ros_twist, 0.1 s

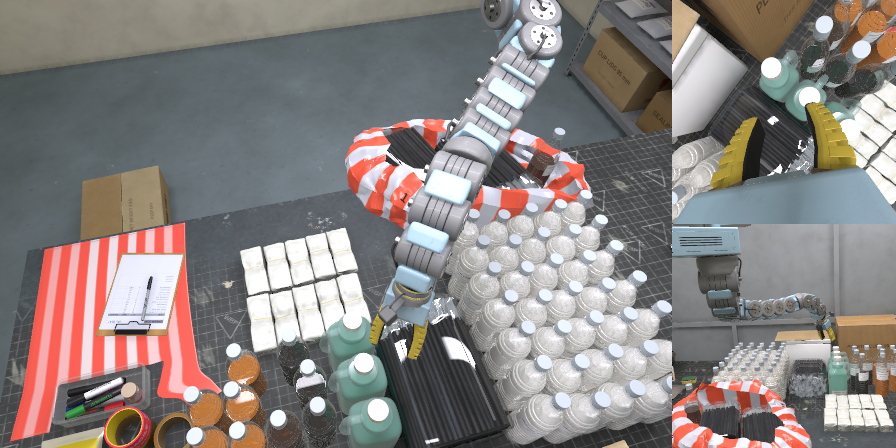R 851 199 329, 42 8 -91, 19 -98 0, 56. Base. Camera 1170 284 1174, -48 -33 -82, -56 83 0

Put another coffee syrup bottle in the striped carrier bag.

twist: {linear: {x: 0.000, y: 0.000, z: 0.000}, angular: {x: 0.00, y: 0.00, z: 0.00}}
gripper: {position: 0.055}
cmd_vel: {linear: {x: 0.199, y: 0.212}, angular: {z: -0.35}}
